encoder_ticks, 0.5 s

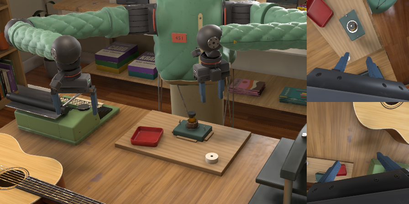R joints 103 49 -91 93 -81 98 -135, 833 -306 232, 0 0 -100, 0 -100 0, 110. L joints 100 43 -87 115 101 -96 -81, 675 116 199, 0 1 -100, -43 90 0, 52. Torso joints 490. Camera 2103 184 949, -87 -16 -47, -15 99 -7
3222,2602,1016,3101,1124,3168,506,110,3190,2532,1057,3358,3192,959,1122,52,490

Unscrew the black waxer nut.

3222,2602,1016,3102,1124,3168,507,110,3142,2468,1074,3395,3155,972,543,46,490
